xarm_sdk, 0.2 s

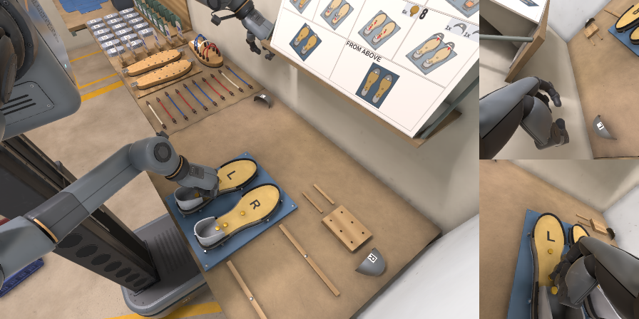R 270 -187 901, -11 7 -99, 88 -45 -13, 0, tips 23 43 81, 23 42 122, 6 44 75, -13 40 67. L 652 78 1057, 21 5 -98, -37 93 -3, 12, tips 17 -26 107, 26 -66 109, 6 -44 75, -13 -40 66. Base. Camera 199 -577 1529, 27 54 -79, 86 -51 -6
right.set_servo_cartesian([269.9, -186.9, 900.6, -172.6, -0.8, 63.0])
right.set_gripper_position(0)
right.move_thumb(22.8, 42.7, 80.9)
right.move_index(23.1, 42.2, 121.8)
right.move_middle(5.6, 43.8, 75.1)
right.move_ring(-13.1, 40.4, 67.0)
left.set_servo_cartesian([652.0, 78.4, 1056.8, -178.2, 12.3, -157.6])
left.set_gripper_position(108)
left.move_thumb(17.4, -26.4, 107.3)
left.move_index(25.7, -66.4, 109.1)
left.move_middle(5.6, -43.8, 74.6)
left.move_ring(-13.1, -40.4, 66.2)
base.move(0.0, 0.0, 0.0)

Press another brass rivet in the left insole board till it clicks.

right.set_servo_cartesian([262.6, -185.8, 904.5, -171.9, -0.2, 63.1])
right.move_thumb(23.1, 43.8, 80.0)
right.move_index(24.1, 53.2, 125.8)
right.move_middle(5.6, 43.5, 75.0)
right.move_ring(-13.5, 40.3, 67.0)
left.set_servo_cartesian([652.9, 78.4, 1056.8, -178.2, 12.2, -157.6])
left.set_gripper_position(110)
left.move_thumb(17.4, -26.6, 107.3)
left.move_index(25.9, -66.7, 109.0)
left.move_middle(5.6, -43.8, 74.7)
left.move_ring(-13.2, -40.4, 66.3)
